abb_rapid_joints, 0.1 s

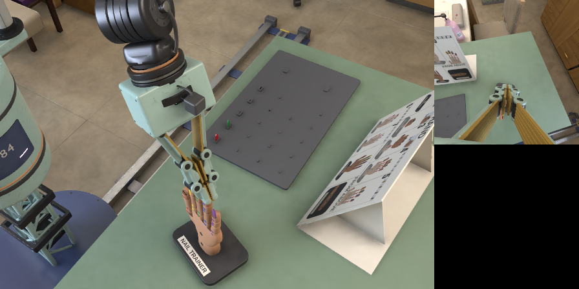R joints -13 28 133 -92 11 124, 675 80 272, 36 -11 -93, -36 -93 -2, 1. Torso joints 235. Base. Camera 972 -275 968, -37 51 -78, 84 55 -5
MoveAbsJ [-12.7,27.9,133.3,-91.8,10.9,124.0], vmax, fine, tool0;
g_MoveTo 0.5;
Set_torso [234.6];
Set_base [0.0,0.0,0.0];

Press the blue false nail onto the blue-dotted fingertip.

MoveAbsJ [-12.6,28.2,133.4,-94.3,10.9,126.6], vmax, fine, tool0;
g_MoveTo 0.0;
Set_base [0.0,0.1,0.0];
